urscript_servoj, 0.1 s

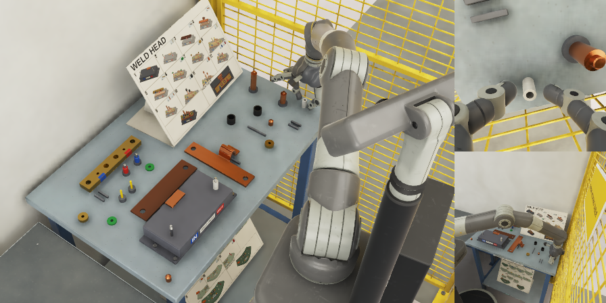R joints 74 67 13 56 -28 64 -57, 348 -680 34, 7 -3 -100, 91 -41 8, 29, tips 0 -28 176, 30 124 157, 0 25 178, -30 124 157. Torso joints 832. Camera -68 748 1446, 29 -59 -75, -90 -44 0
servoj([1.2985, 1.1662, 0.2250, 0.9798, -0.4846, 1.1238, -0.9981])
rq_move(206)
set_thumb([0.000, -0.028, 0.176])
set_index([0.030, 0.124, 0.157])
set_middle([0.000, 0.025, 0.178])
set_ring([-0.030, 0.124, 0.157])
set_torso([0.832])

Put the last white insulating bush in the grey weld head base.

servoj([1.2987, 1.1684, 0.2250, 0.9790, -0.4837, 1.1204, -0.9977])
